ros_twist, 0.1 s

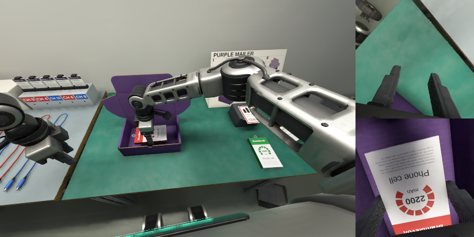R 431 60 61, 0 0 -100, -100 6 0, 84. L 332 315 142, 0 1 -100, 87 50 0, 40. Base. Head -9 50. Camera 116 -12 521, 64 -10 -77, -15 -99 0

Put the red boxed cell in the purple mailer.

right_twist: {linear: {x: 0.008, y: 0.001, z: -0.106}, angular: {x: 0.00, y: 0.00, z: 0.00}}
right_gripper: {position: 0.082}
left_twist: {linear: {x: 0.000, y: 0.000, z: 0.000}, angular: {x: 0.00, y: 0.00, z: 0.00}}
left_gripper: {position: 0.040}
cmd_vel: {linear: {x: 0.000, y: 0.000}, angular: {z: 0.00}}
head: {pan: 0.00, tilt: 0.00}
